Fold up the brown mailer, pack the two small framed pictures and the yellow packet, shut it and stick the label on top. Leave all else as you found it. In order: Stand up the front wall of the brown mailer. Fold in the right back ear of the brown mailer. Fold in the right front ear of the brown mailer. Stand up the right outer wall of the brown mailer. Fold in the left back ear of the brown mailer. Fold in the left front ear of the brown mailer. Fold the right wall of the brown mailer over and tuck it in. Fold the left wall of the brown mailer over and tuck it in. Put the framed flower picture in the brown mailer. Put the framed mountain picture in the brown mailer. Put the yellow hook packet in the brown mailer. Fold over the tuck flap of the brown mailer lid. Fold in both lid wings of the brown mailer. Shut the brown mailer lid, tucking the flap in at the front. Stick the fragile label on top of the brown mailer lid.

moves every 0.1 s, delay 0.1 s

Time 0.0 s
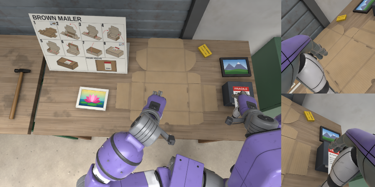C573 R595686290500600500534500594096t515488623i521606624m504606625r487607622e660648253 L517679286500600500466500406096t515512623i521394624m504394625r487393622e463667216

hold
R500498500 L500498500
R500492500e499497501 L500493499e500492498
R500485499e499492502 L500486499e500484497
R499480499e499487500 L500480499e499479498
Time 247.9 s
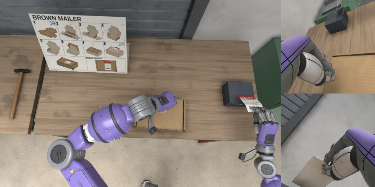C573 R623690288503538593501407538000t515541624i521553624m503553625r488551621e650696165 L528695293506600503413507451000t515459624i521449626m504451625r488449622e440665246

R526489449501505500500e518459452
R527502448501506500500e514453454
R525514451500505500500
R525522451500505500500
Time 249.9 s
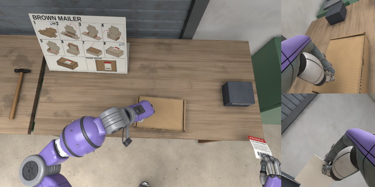C573 R621695242513537592505407537000t515541623i520554624m504553624r488551621e643659135 L504694283506600504415507447000t515459624i521449626m504451625r488449622e418665232

B467531513
B470529512
B475524510
B481519508
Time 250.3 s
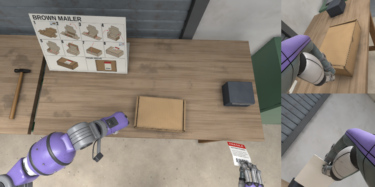C573 R600695236509537592504407537000t515541623i520554624m504553624r488551621e625659129 L480694272506600504418507444000t515459624i521449626m504451625r488449622e397665218

B487514506
B493507503
hold
hold
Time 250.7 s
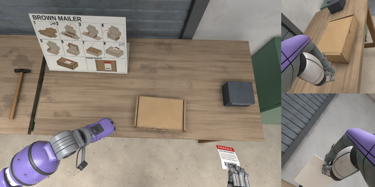C573 R590695233507537593503407537000t515542623i520554624m504553624r488551621e618659127 L470694267506600504419507442000t515459624i521449626m504451625r488449622e387665212

hold
hold
hold
hold
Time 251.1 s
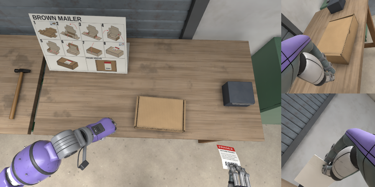C573 R591695233507537593503407537000t515541623i520554624m504553624r488551621e618658127 L471695267506600504419507442000t515459624i521449626m504451625r488449622e388665212

R501500500
hold
hold
hold
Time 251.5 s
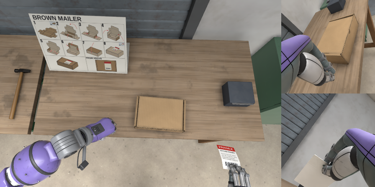C573 R591695233507537593503407537000t515541623i520554624m504553624r488551621e618658127 L471695267506600504419507442000t515459624i521449626m504451625r488449622e388665212

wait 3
R482494514 L505500520
R464487528 L509500540
R459484533 L511501547
R458484532e483559522 L511500546
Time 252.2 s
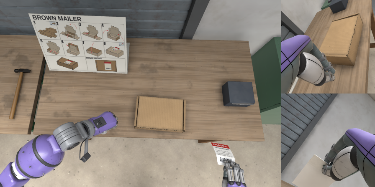C573 R583692239508537592503407537000t515541623i520554624m504553624r488551621e616670127 L473694276506600504419507442000t515459624i521449626m504451625r488449622e393667217

R456484532e480554534 L510500546
R456485533e477547543 L510500544
R456490533e474540547 L506501527
R455495533e470535549 L502500509
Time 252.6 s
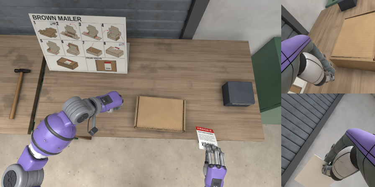C573 R565686253508537592503407537000t515541623i520554624m504553624r488551621e608694141 L477695295506600503418507443000t515459624i521449626m504451625r488449622e407668228

R455500532e466529547
R454505533e462525544
R456509533e461520540
R456510533e459517538
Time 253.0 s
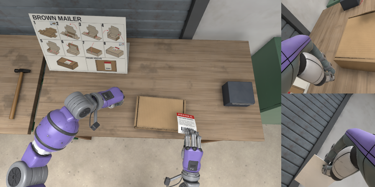C573 R545686268508537593503407537000t515541623i520554624m504553624r488551621e593708161 L478694298506600504419507442000t515459624i521449626m504451625r488449622e409668229

R456510533e459512535
R459509531e461507531
R475506518
hold
